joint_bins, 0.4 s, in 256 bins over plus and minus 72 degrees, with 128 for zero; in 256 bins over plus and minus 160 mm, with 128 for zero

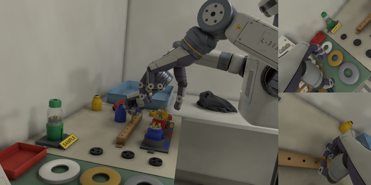R joints 98 16 -110 101 55 -84 112, 571 -32 847, 5 -2 -100, 93 -36 6, 0, tips 18 35 107, 18 56 108, 6 44 74, -10 40 66, -21 39 60. L joints 113 95 -86 124 94 -78 16, 415 385 1034, 0 0 -100, -97 26 0, 60, tips 15 -9 125, 24 -84 126, 6 -84 126, -10 -40 66, -22 -39 59. Torso joints 600. Camera 374 938 1171, 17 -96 -21, -98 -20 9

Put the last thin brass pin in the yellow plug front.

130 129 130 129 130 126 126 0 129 130 126 129 125 126 128 128 125 128 128 126 129 128 126 128 128 128 128 128 128 128 158 128 128 128 128 128 128 128 128 128 128 128 128 128 128 128 128
